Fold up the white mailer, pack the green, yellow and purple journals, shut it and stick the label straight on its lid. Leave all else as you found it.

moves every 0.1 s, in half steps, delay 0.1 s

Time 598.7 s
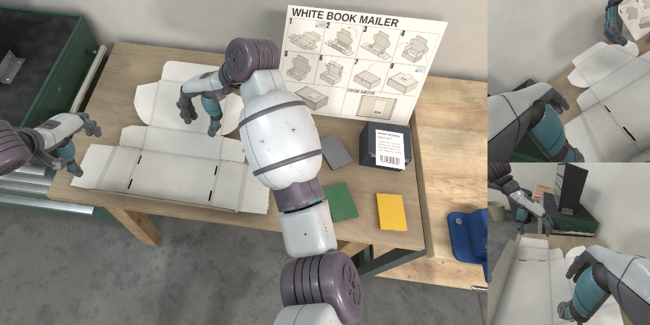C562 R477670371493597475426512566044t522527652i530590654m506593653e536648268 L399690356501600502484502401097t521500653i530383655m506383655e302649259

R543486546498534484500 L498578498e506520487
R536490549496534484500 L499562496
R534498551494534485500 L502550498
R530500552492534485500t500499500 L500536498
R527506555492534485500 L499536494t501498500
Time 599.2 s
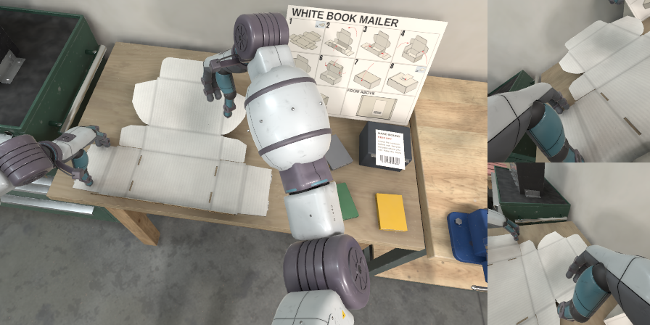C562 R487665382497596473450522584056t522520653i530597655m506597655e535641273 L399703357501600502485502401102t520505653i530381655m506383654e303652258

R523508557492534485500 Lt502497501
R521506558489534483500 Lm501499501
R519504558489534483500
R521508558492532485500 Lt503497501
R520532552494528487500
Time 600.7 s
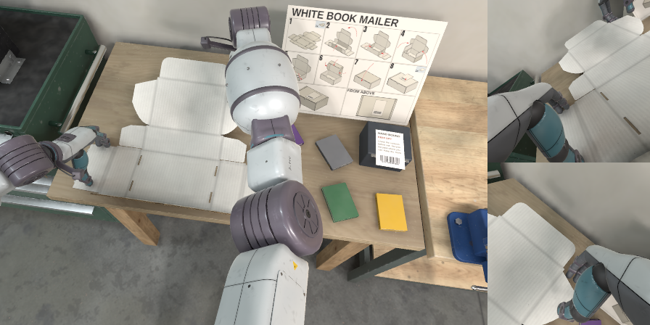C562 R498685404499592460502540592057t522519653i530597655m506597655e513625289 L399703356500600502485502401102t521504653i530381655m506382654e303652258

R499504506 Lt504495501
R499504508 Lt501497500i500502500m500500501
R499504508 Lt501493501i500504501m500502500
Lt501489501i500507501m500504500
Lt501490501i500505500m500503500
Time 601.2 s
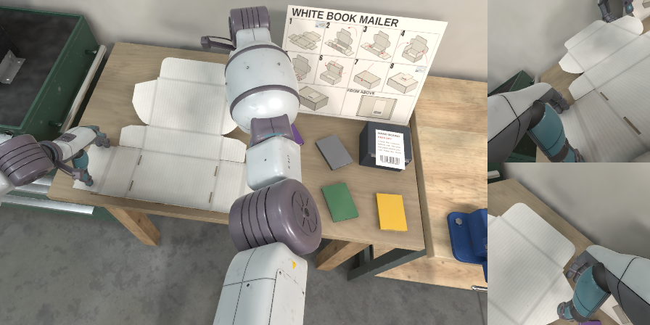C562 R498685404499592460502540592057t522519653i530597655m506597655e513625290 L399703356500600502485502401101t521503653i530383655m506382654e303652258

Lt501492501i500502500
R498510490 Lt501494501i501500500m501502501
R495520464 Lt501495501i500499500m501501501
R492506447500500500500e564560454 Lt501496501i500498500
R493462442504500501500
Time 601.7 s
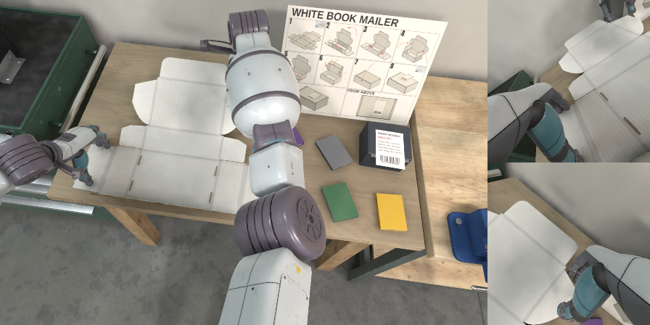C562 R498686401500592460502540592057t522519653i530597655m506597655e517630287 L399703356501600501485501401100t520504653i530386655m505382654e303652258

R491424443508500501500 Lt501497501i500497500
R490420437508500501500 Lm500500501
R489428431508500501500
R488436423508500501500 Lt502494501i500501500m500501501
R487446415508500501500i500499499 Lt502491501i500504500m501502501
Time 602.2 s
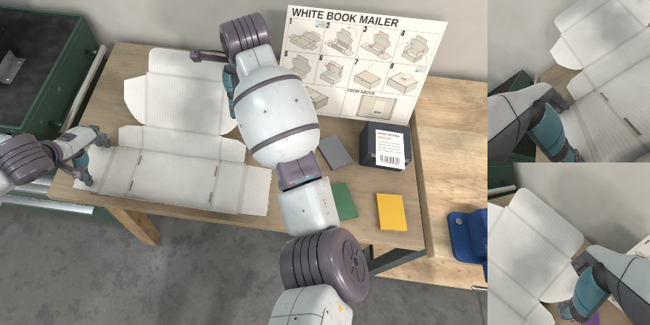C562 R495671384500595469502531595057t522519653i530597655m506597655e536641273 L399703356501600501485501401101t520504653i530383655m505382654e303652258

R486454409506500501500
R486466405506500501500e550524446
R483478401508500501500e550526440 Lt501493501i500501500m500502501
R485492399510500500500e546532432 Lt501495501i500499500m500501501
R484506397514500500500i500498500e545538424 Lt501496501i500498500
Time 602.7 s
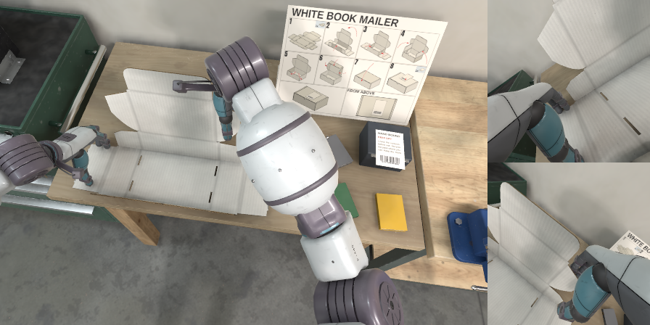C562 R491659359500598479502521598058t522519653i530598654m506597655e550648258 L399703356501600501485501401100t520504653i530385655m505382654e303652258

R485520399516500500500i500497500
R483532401516500500500 Lt502497501
R484542405516500502500 Li500499500m501500501
R484554411516500502500
R488560423514498500500 Lt502495501i500501500m501501501
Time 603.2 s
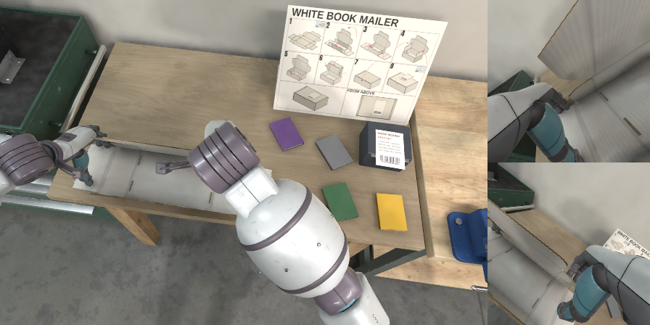C562 R487666329500600498502502600057t522519653i530597654m506597655e563661229 L399703356501600501485501401101t520504653i530383655m505382654e303652258

R491558439510498498500 Lt501493501i500502500
R491556453506500499500 Lt501492501i500503500m500502501
R492554461502500500500i501498501 Lt501493501i500501500
R494540473500500500500 Lt501494501m500502501
R496520488 Lt502495501i500499500m500501501
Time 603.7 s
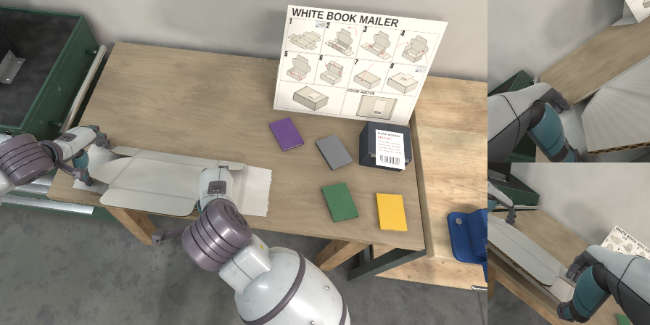C562 R485680314501600507501493600058t522519653i530598655m506597655e566666212 L399703356500600501485501401100t520503653i530385655m505382654e303652258

R498508500 Lt502496501
Li500498500
Ri500496499 Lt502497500
hold
Lt502495501i500501500
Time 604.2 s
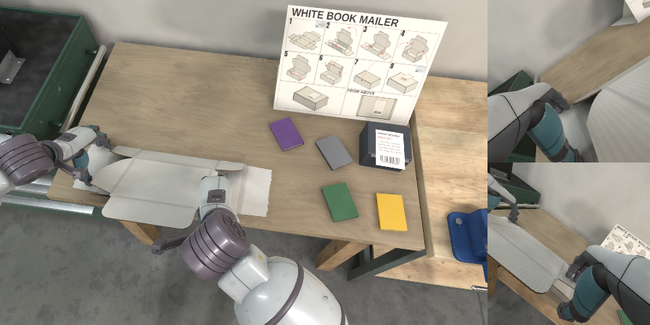C562 R485681313501600507502493600057t522519653i530597655m506597655e566666211 L399703356500600501485501401101t520504653i530383655m505382654e303652258

Ri499497499
R499500506e505492503 Lt502496501i500499500
R503472530496500501500e499486535
R509440559492500501500e489480574 Lt502497501m501500501
R510430581486500500500e479474600
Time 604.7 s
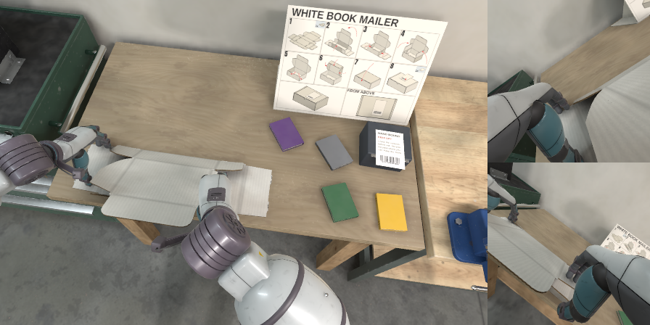C562 R485677317500600506502494600056t522519653i529594654m506597655e566664219 L399703356500600501485501401101t520503653i530383655m505381654e303652258

R510434594482500501500i500500501 L497536496502500500500
R511444599480500501500i500501501 Lt502495501i500501500m500501501
R514456603478500501500 Lt501492501i500503500m500502501
R517470609478500499500i501501500 Lt501491501i500504500
R515482613480500499500i500501500 Lt501492501i500502500
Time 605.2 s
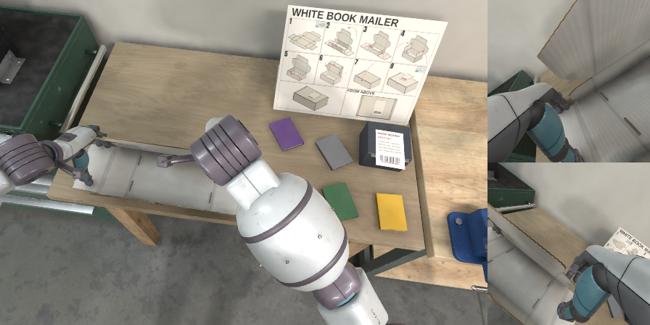C562 R488662338499599490502510599056t522519653i529595655m506597655e558656242 L399703356500600501485501401100t520503653i530384655m505382654e303652259

R515500613484500500500i500501500 Lt501494501m500502501
R515512613486500500500i500501500 L497530496t502495501i500499500
R521528610488500500500 L500496498t501496501i500498500m500500501
R526536603492500499500 L502452498t501499500i500500499m500502501
R551538571496502499500 L510414488506506497500t501498499i500504499m500506500
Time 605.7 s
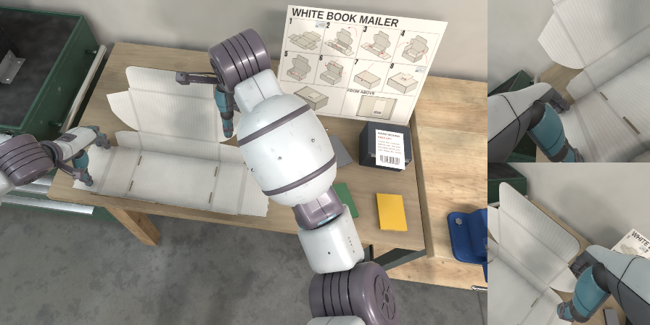C562 R493661366499596472501528596057t522519653i530596655m506597655e545646264 L399703356500600501485501401098t521501654i530384655m505381654e303652258

R578530533500502500500t500502500i500498500m500498500 L522400470508510499500t501495500i500508500m500509500
R593538500503502506500t500505500i500495500m500495500 L533414449510514498500t500491500i500509500m500511500e480472499
R587544487506504513500i500495500m500495500 L541422439510516497500t500490500i500510500m500511500
R559550487510506523500t500505500i500494500m500495500 L549436438507516495500t500490500i500511500m500511500
R527554494511508531500t500504500i500494500m500495500 L557452439503514495500t500490500i500511500m500511500
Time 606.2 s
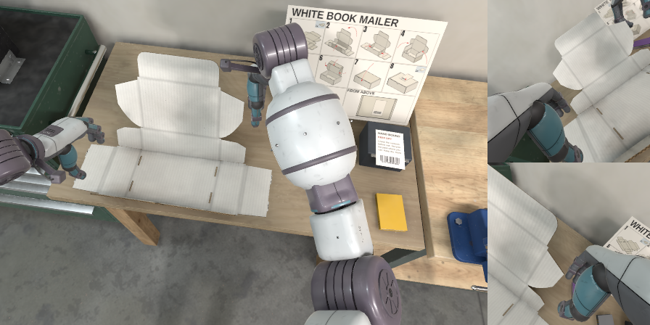C562 R513670375492595471501529596048t522523653i530592655m506592655e550646260 L407677346503599510474510404074t521491653i530397654m505396655e298645259

R512558496509510535500t500504500i500494500m500495500e514548447 L570474441495510495500t500490500i500505500m500505500
R508556497510510537500t500504500i500494500m500495500 L580490443489504494500t500498500i501500500m500501500
R505562495512510537500t500505500i500494500m500495500 L589506444485500494500t501492499i500507499m500504499
R499570494513508534500t500505500i500494500m500495500 L589516446483498494500t500501500i500501500m500502500e567540530
R477582493515502522500t500505500i500494500m500495500 L576540454485498494500t500498500i500501500m500502500e557540516
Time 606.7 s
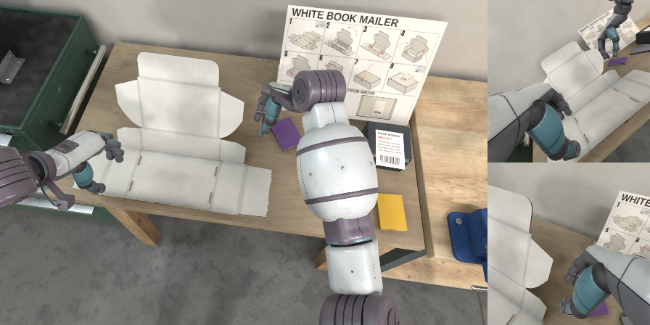C562 R513682375463591481501521598035t522529654i530583655m506585655e551656250 L424672332509600505470507405057t522481653i530405654m505403654e308651264

R453584495520498509500t499505500i500494500m500495500 L557566465489498496500t500493499i500503500m500502500
R457562496514496502500t499505500i500494500m500494500 L531592477t501482498i500511499m500506499
R482524499t500505500i500494500m500494500 L509598493498500498500t500499500i500501500m500501500
Rt500506500i500494500m500494500 L502586516t499502501i500500501m500503501
Rt500506500i500494500m500494500 L507570531t499502501i500501501m500504501
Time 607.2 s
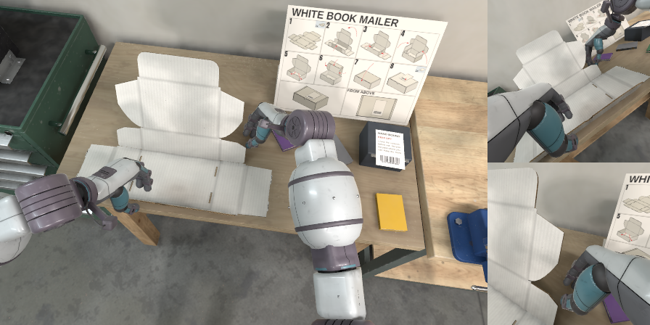C562 R506697375454588492498508600019t521536654i530574655m506576655e547667241 L437689324511599497471500404038t522469652i530413654m506409654e317662262

Rt500506500i500494500m500494500 L508552529496500501500e511506504
R500506500t500506500i500494500m500494500 L505538517492500501500t500495500i500506500m500506500
Rt500506500m500494500 L500528510492500501500i500502499m500502499
Rt500506499i500497499 L499526504492500503500t501489498i500507499m500504499
Rt500506499 L501520504486500504500t501482495i500511497m500505498
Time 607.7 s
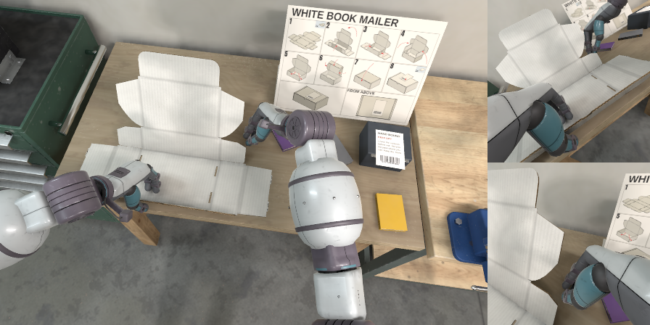C562 R506698375454588491498509600001t522545654i530565655m506567655e547667241 L439702329511599492471496404034t522470653i530416655m506415655e320664262

Rt500506498i500496498m500497499 L501518504477500508500
Rt502516495i499489496m501495497 L501520504473500508500t501490497i500506498m500505500
Rt502520492i499485494m501493496 L501518506473500508500t501494499i500502500m500501502
Rt502512495i499491496m500497498 L501516506473500506500t500498500i500498501m500498503
Rt501503498i500496498m500501500 L501518504475498506500t500505502i500492503m500493504
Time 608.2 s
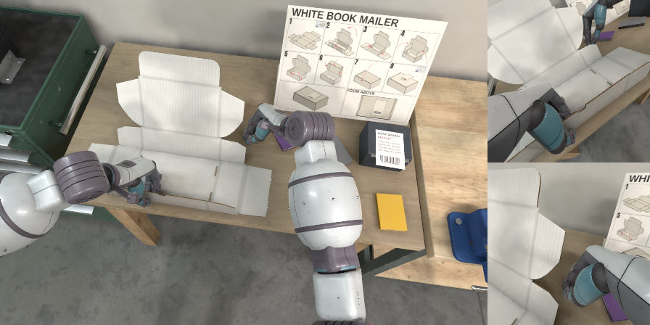C562 R506698374454588491498509600000t521552652i529564655m506562653e547667241 L439703330505597476471479407013t522458650i530427651m506424650e326663269

Rt501499500i501499500m500502501 L501520504475498506500t499510502i500487503m500491504
Ri501499500 L500522502475500506500t499510502i500486503m500490505
L500522500483500505500t500508501i500484503m500488505
Lt500505501i500483504m500486506
Li500482503m500484506
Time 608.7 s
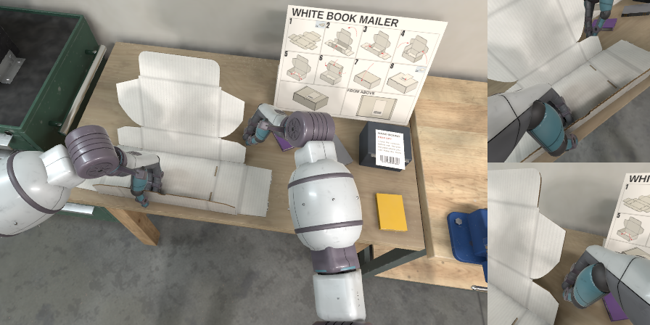C562 R506698374454588491498509600000t521549652i530564655m506563654e546667241 L439702331500592460473462411025t521470653i530425652m506424650e332661275

Lt500501500i501480504m499482507
Lt500499500i501478504m499481507
Li501477504m499479508
Lt500498500i501476504m499478508
R503500506 Li501475504m499476508
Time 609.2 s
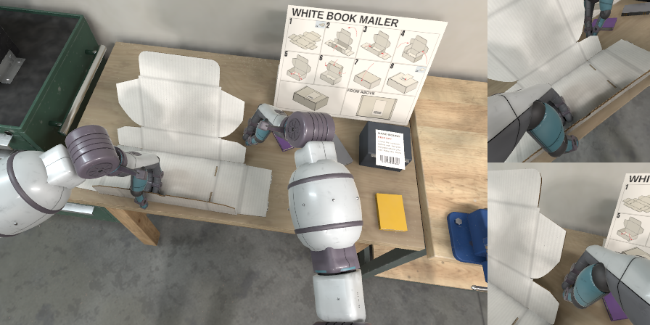C562 R506698374454588491498509600000t521549652i530564655m506563654e546667241 L439702331500592460473462411030t521472654i529422653m506422651e332661275

Lt500497499i501474503m500475507
Ri499498499 Li502473503m500474507
Rt501502500 Li502473503m500473507
Lt500499500i502472503m500472507
Li502472503m500471507
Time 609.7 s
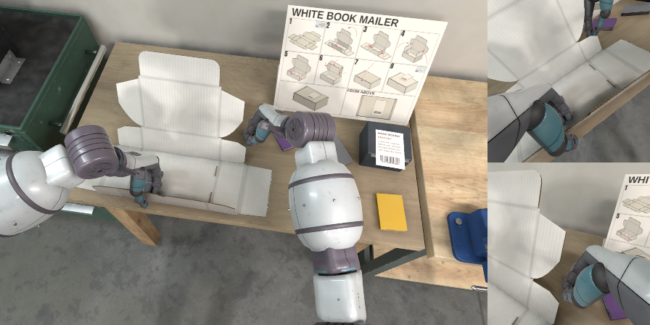C562 R506697373454588491498509600000t521549653i530564654m506563654e547667241 L439701330500592460474462411030t521469653i530419653m506420653e332661275

R491508493 Li502471503m499470507
R473514468502502500500 Li502470502m499469507
R463514441504502497500 Li502470502m499469507
R469504426504500497500 Li502469502m499468506
R465496426506498497500i500497499 Lm499467506
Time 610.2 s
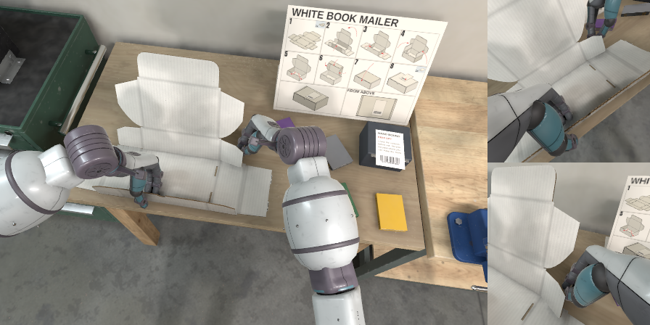C562 R500699364455589494499506600000t521550653i530565654m506563654e548671233 L439701330500592460474462411031t521469653i530417654m506418654e332661275

R452496437507498495500 Li502470502m500467506
R438498455511498494500 Lt500501500i502469502m500466506
R438502475521498495500
R444506490529498494500 Li502469501m500465505
R454510503533498493500
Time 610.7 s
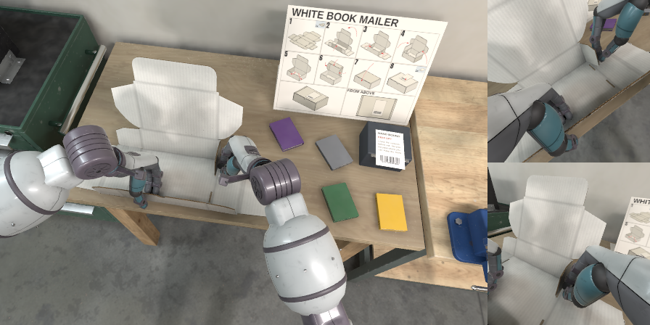C562 R487697349460591507498492600000t521549653i530564654m506563654e549678217 L439701330500592460474462411034t521470653i530415655m506417654e332661275

R459510512536498495500
R460514518538498494500 Lm500465504
R461516522537502492500
R463518526535506491500 Lt500499500
R469520533535510491500
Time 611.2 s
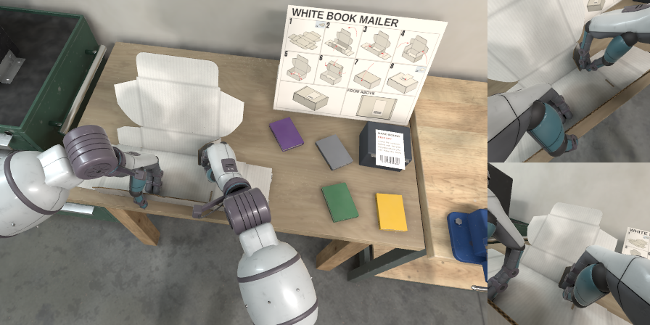C562 R474698353467586540496457590000t521549653i530564654m506563654e536690205 L439700330500592461474462411036t521470653i530413655m506414654e332661275

R474522540537512488500i500498499
R481520537529510492500 Li502472501
R491514524 Lm499467505
Li502473501
hold
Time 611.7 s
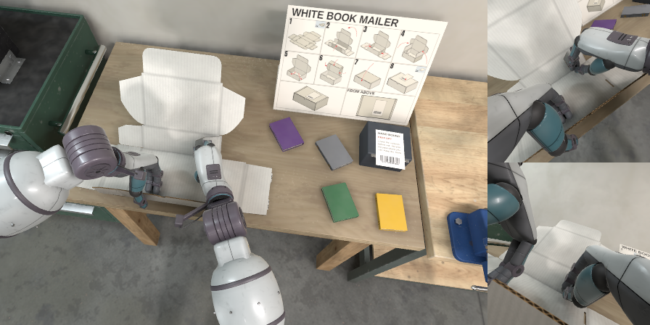C562 R470700359474577558499440580000t521549653i530564654m506563654e522696200 L439700330500592461474462411036t521470653i530413655m506414654e332661275

Ri500498500
hold
Li502474501
R502510510
R500512512
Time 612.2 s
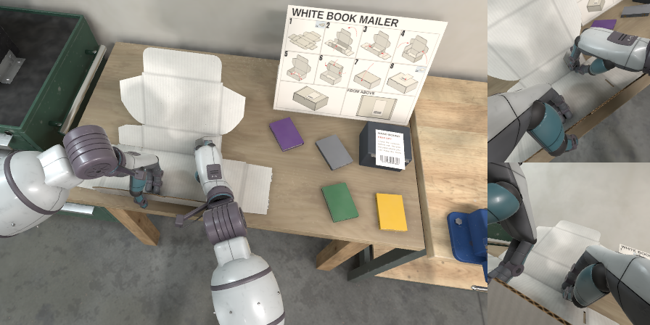C562 R470700359474577558499440580000t521549653i530564655m506563654e522696200 L439700330500592461474462411036t521470653i530413655m506414654e332661275

R500512512
R502510510 Li502475501
Lt500500501
hold
R507504505494498501500
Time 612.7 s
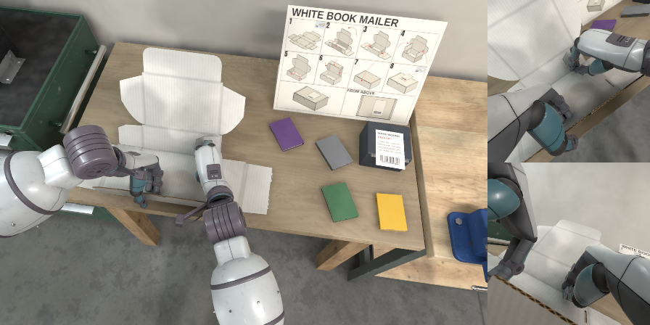C562 R470701359474577558499440580000t521549653i530564655m506563654e521696201 L439700330500592461474462411036t521470654i530413655m506414654e332661275

R517500495481496505500 Lt500499500i502476502m499468505
R528496486469492509500
R533494481465490511500 Lt500499499i502476501
R540494472465490511500 Lt500499499i502476501
R550490456468490513500 Li502476501
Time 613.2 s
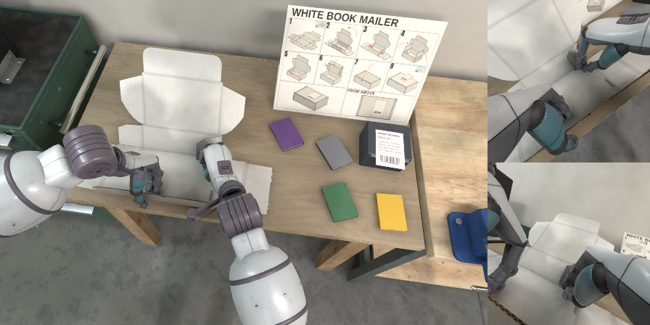C562 R476699353467586539497457590000t521549653i530564655m506563654e535690204 L439700330500592461474462411036t521470654i530414655m506414654e332661275

R563488446476490514500
R576490444486488512500 Li502477501m498468505
R588494450493486507500
R595496461501486504500
R598500465504486501500
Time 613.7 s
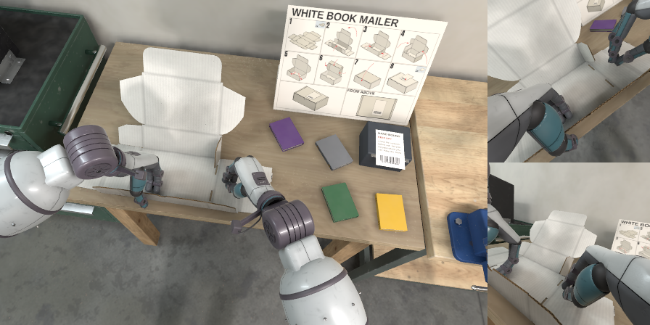C562 R494696337457587524491470595000t521549653i530564655m506563654e559676196 L439700330500592461474462411036t521470653i530413655m506414654e332661275

R591502458506484499500 Li502478501
R570504441506486497500 Lm499468505
R531508423506488497500 Li502479502
R496512408503490495500 Lm499468505
R479514404503492495500
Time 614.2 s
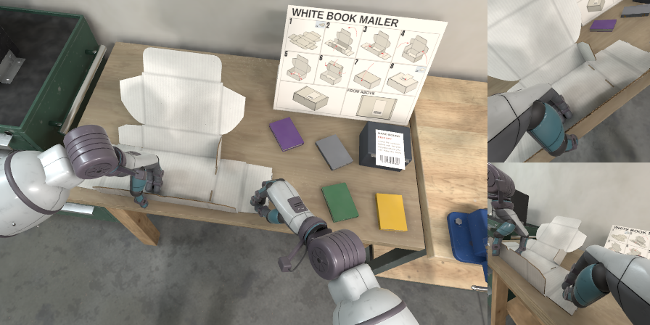C562 R510696317457587524479464591000t521549653i530564655m506563654e582654175 L439700330500592461474462411036t521470653i530413655m506414654e332661275

R464516421503494495500 Li502480502
R435516461
R418514506 Lm499469505
R426512548498498500500 Li502481501
R452508572498498498500
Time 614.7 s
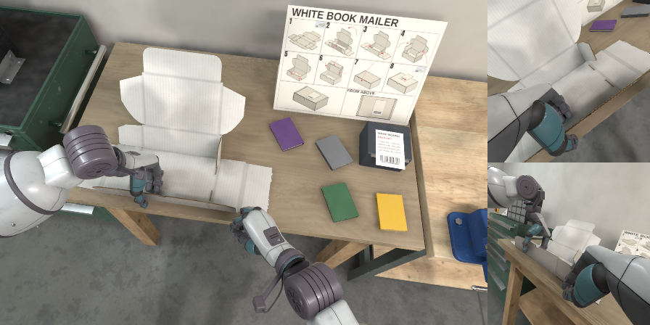C562 R494698309458587525475462589000t521549653i530564655m506563654e574663170 L439700330500592461474462411036t521470653i530413655m506414655e332661275

R485506587499500496500
R502504591499502496500 Li501481502
R491500590499502496500e463534574 Li501482502
R470496579499504492500
R446490557499506482500
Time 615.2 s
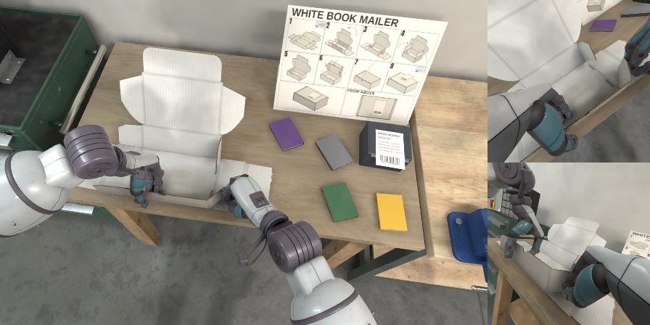C562 R491697328461588525475463589000t521549653i530564655m506563654e567671187 L439700330500592461474462411035t521470653i530413655m506414654e332661275

R437486536494510477500
R447488524483512478500 Li501482502
R461494520473512484500
R469500521466510489500 Li501483502
R471506521464512491500 Lm500468505
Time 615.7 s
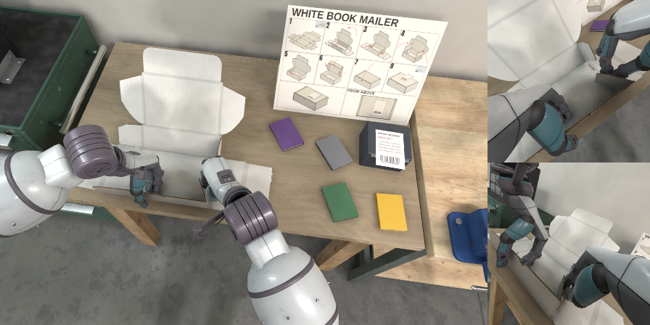C562 R478694335478596515477480595000t521549653i530564655m506563654e552680205 L439700330500592461474462411035t521470653i530413655m506415654e332661275

R473508520463512496500
R474512516463512497500 Li501483502
R474514514464514501500t502510497i499493497m500498499
R471516510464512503500t503520492i499486494m500494497
R468516503462506504500t505529487i499480491m500491496
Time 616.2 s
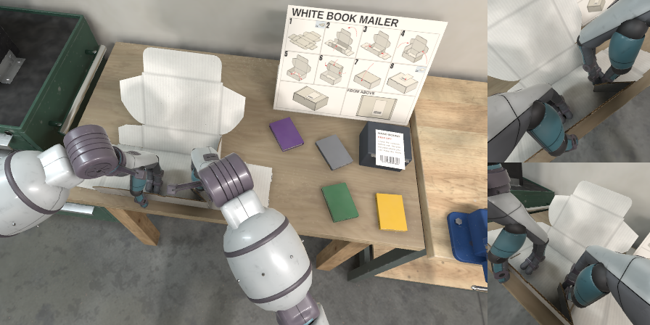C562 R471696336480597485489512599000t520550653i530563654m506563653e542680224 L439700331500592461474462411035t521470653i530414655m506415654e332661275

R471514498468500503500t505528487i499481491 Li500484502
R484510500482498503500
hold
Rt505524489i500482492m501494497 Lt500500501
R501506506t504517492i500487494m501497498
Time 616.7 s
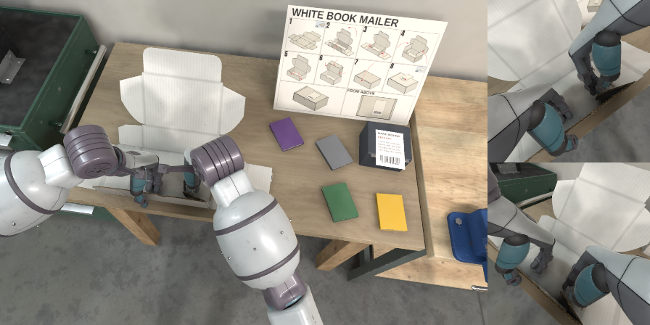C562 R466697334478592469489529595000t519553652i529563654m505561653e536679233 L439700331500592461474462411035t521470653i530414655m506415654e332661275

Rt503510495i501492496m500499499
Rt502503498i501497498m500502500 Lt500499500
R499504506t501497500i501501500m499503501 Lt500499499
R499504504i500501501 Lt500498499i500485501
hold
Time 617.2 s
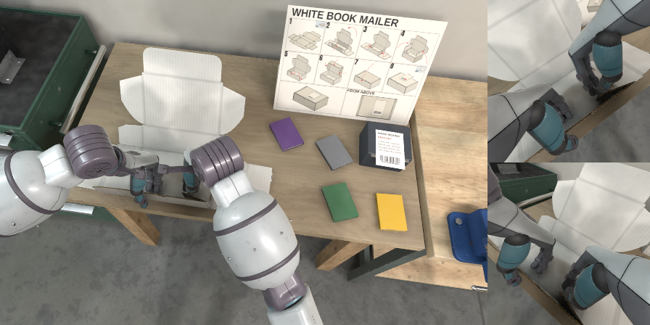C562 R466697334478592469489529595000t520550651i531564654m505563653e536679233 L439700331500592461474462411036t521470654i530414655m506415654e332661275

hold
Rt501508497i500494497m501497499 Lm500467505
R503506508t503519493i499487494m501494497
R524504513509506503500t503517494i499489495
R551500518522510509500t502508497i499495498m501498499 Li500486502
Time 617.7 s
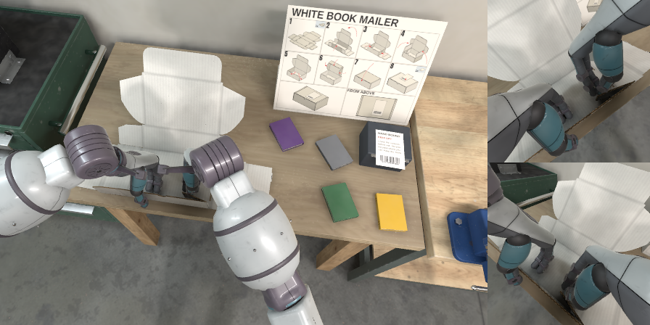C562 R466696334477593470489528595000t520553650i531563654m505562653e536679233 L439700331500592461474463411035t521470653i530414654m506415654e332661275

R568492520526512514500t501499500i499500500m500500501 L498538502
R570482520527510518500t501498501m500501501
R567474518526508522500t502511496i499491496m500496498
R567470516520506527500t504523491i499483493m501493496
R569470512513508530500t505526489i498481491m501492495
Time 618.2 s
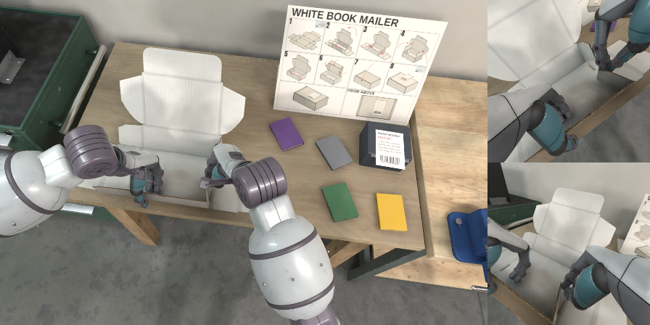C562 R482691338461592494495504600000t520553650i531563654m505562653e545681218 L439700331500592461474463411035t521470653i530414655m506415654e332661275

R566474508505508534500i496483492 Li500487502
R560486507499506536500m501492496
R552496512497502537500t507520491i501483492m501493496
R547504515497500535500t506513494i504488495m500495498 Lt499499500
R543510518497498535500t504506497i503493497m500498499 Li500487502
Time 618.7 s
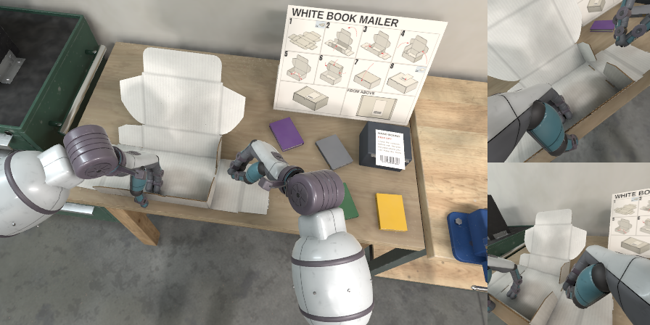C562 R497684340432573499499500600000t518556649i531562654m505563654e549681207 L439700331500592461474463411035t521470653i530414655m506415654e332661275

R541516518497496537500t502498500i500499500m500500501
R539518518499494536500t501493502i499503502m500502502
R537520519499494535500i500503501m500502501
R535520519499494533500t501495501 Li500487502
R523514517497496523500t501500499i500499499m500500499
